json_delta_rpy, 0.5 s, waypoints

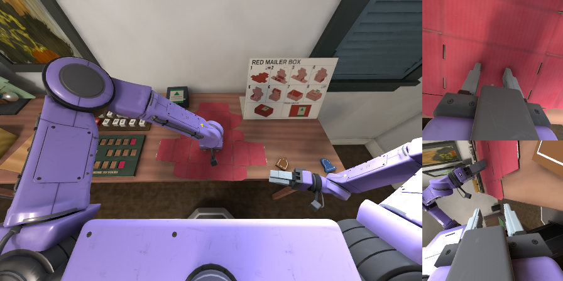R 295 -250 802, 25 93 -26, -4 -26 -96, 48. L 451 -1 758, 27 -1 -96, -5 -100 0, 50. Base. Head 0 58. Camera 119 -1 1363, 53 0 -85, 0 -100 0

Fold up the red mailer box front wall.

{"right": {"position": {"x": -23.2, "y": 45.6, "z": -72.7}, "rotation": {"roll": 15.2, "pitch": -2.2, "yaw": -3.7}}, "left": {"position": {"x": -38.8, "y": 3.5, "z": -4.1}, "rotation": {"roll": 0.0, "pitch": 0.6, "yaw": 1.9}}, "base": {"forward": -0.1, "left": 0.0, "turn_left": 0.0}, "head": {"pan": -0.1, "tilt": -0.1}}
